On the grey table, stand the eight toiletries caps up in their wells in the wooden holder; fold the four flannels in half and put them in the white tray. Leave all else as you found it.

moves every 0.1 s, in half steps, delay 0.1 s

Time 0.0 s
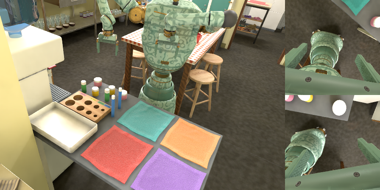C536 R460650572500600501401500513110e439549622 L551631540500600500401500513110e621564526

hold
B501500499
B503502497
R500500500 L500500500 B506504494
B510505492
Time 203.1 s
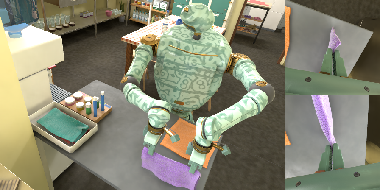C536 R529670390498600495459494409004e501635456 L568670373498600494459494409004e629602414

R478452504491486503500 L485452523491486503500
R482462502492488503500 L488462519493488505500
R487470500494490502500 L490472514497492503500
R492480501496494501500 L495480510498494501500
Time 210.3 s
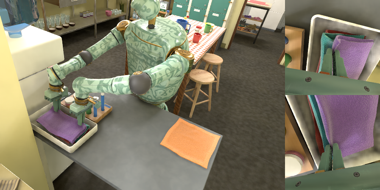C536 R407690465493599488450486414004e429648541 L444690443493599488450486414004e511610426

R500498500502500499510 L502498499500500500510
R501498502502500499504 L503498501500500500504
R503498503503500497511 L501498504502500499514
R503498503505500496500 L501498504506500498500
R503498503505500496507 L504498505506500498519
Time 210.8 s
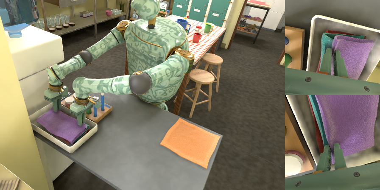C536 R407690465493599489450487414009e430647540 L444690444493599488450486414007e512610426

R503498503506500498500 L503498503506500498500
R504498505504498499500 L503498503
L501500502501500497500
L501500502
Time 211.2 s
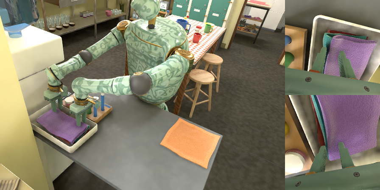C536 R407690466496600493450491414028e430646539 L444690444495600492450491414028e512611426

L501498502500500500500
hold
hold
R501488502500502500503 L503488501500500500503
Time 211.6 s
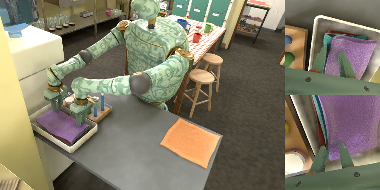C536 R407690466496600493451492414028e430646539 L444690444495600492450491414028e512611426

R501474502502502499506 L503474501502500499506
R500458500 L504460499
R503448497502500499507 L505450496502500499513
R505446490 L505446490
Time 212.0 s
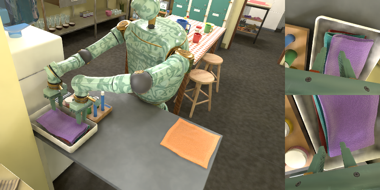C536 R407685466496600493450492414034e429644538 L445685444496600493450492414028e513608425

R505446483501500497506 L505446485502500499514
R504448482 L507448478
R505450479500500500503 L507450478499500498503
R506460483 L505460483
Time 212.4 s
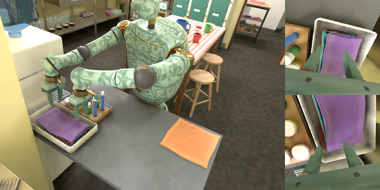C536 R408674463497600494450494414047e428637534 L446674441496600494450493414047e516601423

R504470488 L504470488
R502484493 L504484492
hold
hold
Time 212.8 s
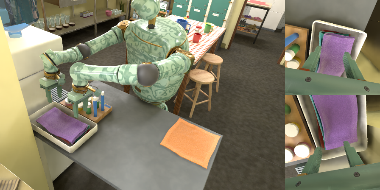C536 R409667460497600494450494414050e429632530 L447667438497600494450493414050e517597423

hold
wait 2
B499504507
B497510519
B494516533
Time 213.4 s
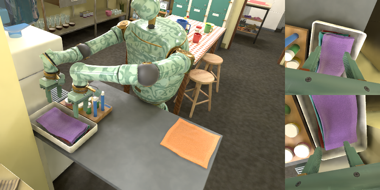C536 R409667459497600494450493414050e430632529 L448667437497600494450493413050e519597422

B491522546
L503498501 B489528557
R503498501 B487533565
B486536571
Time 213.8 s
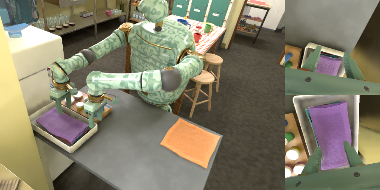C536 R430667437498600494462493408050e441632510 L471667421498600493462493408050e543597415

B485537574
B484537576
B485535572
B487533567
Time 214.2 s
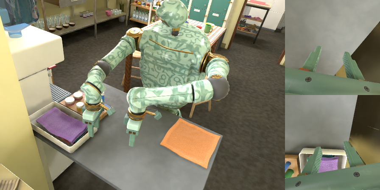C536 R472667407499600494483494402050e467632481 L516668400499600493483493402050e587597411

B489529560
B490525550
B492519539
B496512524
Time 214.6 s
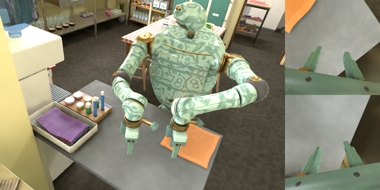C536 R511667390500600494501494400050e493632461 L555668391500600493501493400050e623597414

B499506511
hold
hold
hold
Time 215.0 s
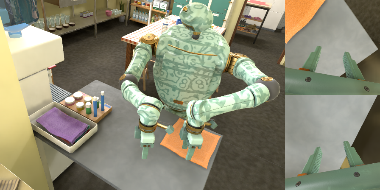C536 R521668387500600494505494400050e500632457 L565668390500600493506493400050e632597416

hold
hold
hold
hold
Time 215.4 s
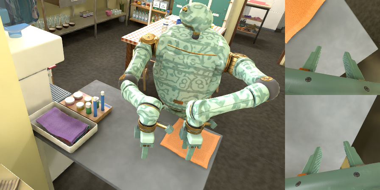C536 R521667387500600493505493400050e499632457 L565667390501600493506493400050e632597416

R508498510500504500500 L508500505500504500500
R516500522500508500500 L516500509500508500500
R523502534502512499500 L524500514502512499500
R531502544502516499500 L530502519502516499500
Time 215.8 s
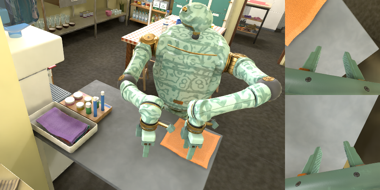C536 R523668390500600493501493400050e498633458 L567668391500600493501493400050e634597416

R542502555502522499500 L539504524504522499500
R552502566504524499500 L546504528504524499500
R553504570506526500500 L549504529504526499500
R553504570506526500500 L547506530504526499500
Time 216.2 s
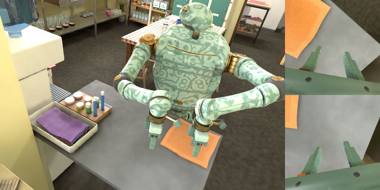C536 R531668401500600494488494401050e493636461 L574669395500600495488495401050e643596416

R555504569504526499500 L545504530504526499500
R557504568504526499500 L543504531504526499500
R556504567506526498500e501494497 L541506530504526499500
R556506567506526498500 L541508530504526499500
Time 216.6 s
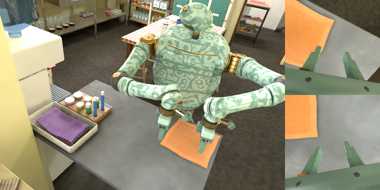C536 R544670417499600497466497406050e489634462 L585670402500600497466498406050e653596418

R556508565504524499500 L536508529504524499500
R553510562504522499500 L533510533504520499500
R551516562 L538518546502512499500
R549524563502504499500e518518498 L545524558
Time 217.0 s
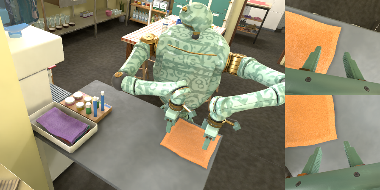C536 R554672429499600499452499412050e491632461 L592672408500600500452500412050e661596420

R547528564e521526499 L547530564
R542532563e522526501 L542532563
R535528555 L535530555
R530524547 L528524547
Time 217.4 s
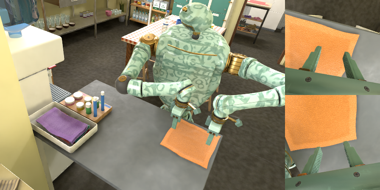C536 R564679444499600500450500413050e495636460 L603679422500600499450500413050e670599423

R523518534 L521518535
R515512524 L515512522
R509506512 L507506512
hold
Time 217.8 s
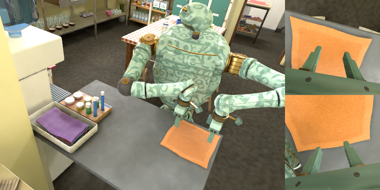C536 R569683451500600500450500413050e498639460 L607683429500600500450500413050e674602424

L501500502
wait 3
R501504502 L500504500
R501512502 L502512499
R501520502 L502518499
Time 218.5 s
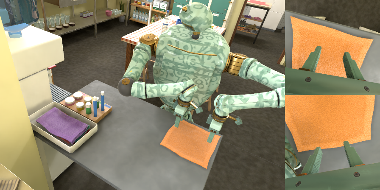C536 R569683451500600500451500413050e499639460 L607683429500600500450500413050e674602424

R501524502e500528513 L502524499
R501530502 L501532502
R503536501497502499500 L501536502502500499500
R501540504 L502538499
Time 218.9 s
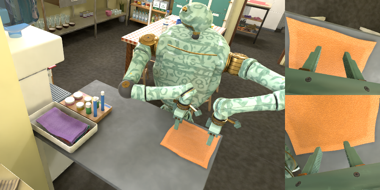C536 R569688451500600500451500413050e499645463 L607689429500600500450500413050e674605424

R501540502500500500500 L502538499
R500534500 L501534502
R500526500 L501528502
R501520502 L500520500
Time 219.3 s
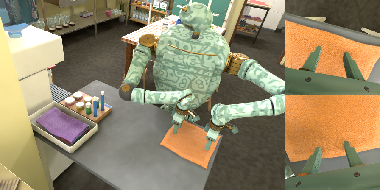C536 R569697451500600500450500413050e499651466 L607697429501600501451501413050e672610423

R501514502e502518512 L500514500
R500508500
hold
hold
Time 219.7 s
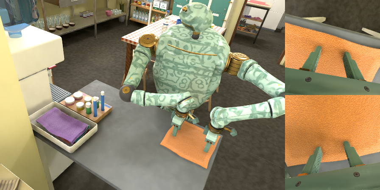C536 R569700451500600500450500413050e500654468 L607700429501600501450501413050e671612422

hold
L501500502
R500502500 L501502502
R501504502 L501506502
R501506502 L500506500
R500504500 L498504501
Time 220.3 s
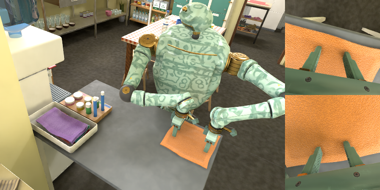C536 R569701451500600500450500413050e500655469 L607701429500600501451501413050e671612422

R500506500 L500506500
hold
hold
hold
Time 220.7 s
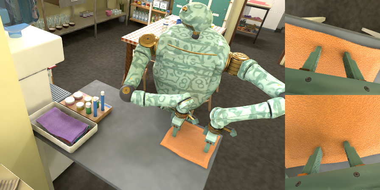C536 R570701451500600500450500413050e500655469 L607701429501600501451501413050e671613422

hold
R500504500500500500493 L500504500500500500492
hold
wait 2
R498506501500500500496 L501504502500500500497
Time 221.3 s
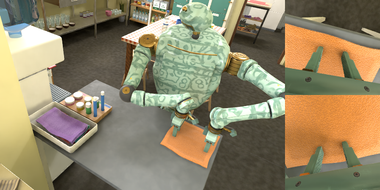C536 R570701451500600500450500413044e500655469 L607701429500600500451501413043e671613422

hold
R498504501 L501506502
hold
R500504500500500500495 L501504502502500499494
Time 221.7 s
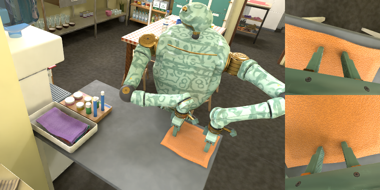C536 R569701451500600499450500413040e500655469 L607701429500600500451500413041e671613422

hold
R500500500 L500500500500500500500
hold
hold
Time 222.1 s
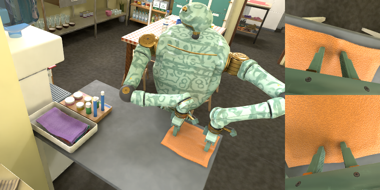C536 R569701451500600499450500413036e500655469 L607701429501600501451501413035e671612422

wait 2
R500500500500500500497
R500502500500500500509
R500504500 L500504500
hold
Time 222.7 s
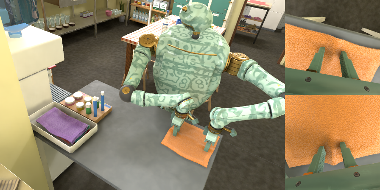C536 R570701451500600500450500413034e500655469 L607701429500600500451501413035e671612422

R500504500 L500504500
hold
R500506500500500500495 L500504500500500500494
hold
R500504500500500500494 L501506502500500500495
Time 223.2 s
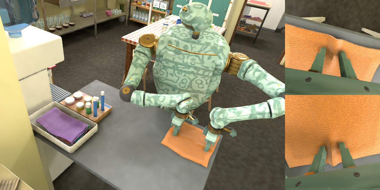C536 R570702451501600499450500413031e500655469 L607701428500600500451501413030e671613422

hold
R501504502500500500495 L501504502500500500494
hold
R498506501500500500494 L500506500500500500494
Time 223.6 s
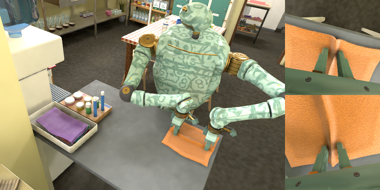C536 R570701451501600499450500413021e500655469 L607701429500600500451500413021e671613422

hold
R498504501500500500495 L501504502502500499495
hold
R500506500501500502494 L502504499500500500494
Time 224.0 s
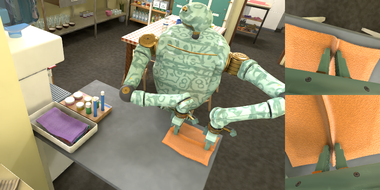C536 R570701451501600499450500413012e500655469 L607701429501600501451501413012e671613422

R500506500501500502494 L502504499500500500494
L501506502
R498504501
hold
R498506501500500500490 L501504502500500500490
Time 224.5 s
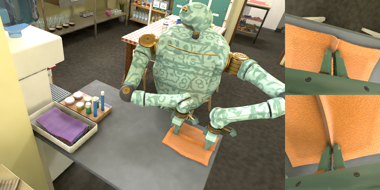C536 R570701451500600499450500413006e500655469 L607701429500600500451501413006e671613422

hold
hold
hold
L503506501
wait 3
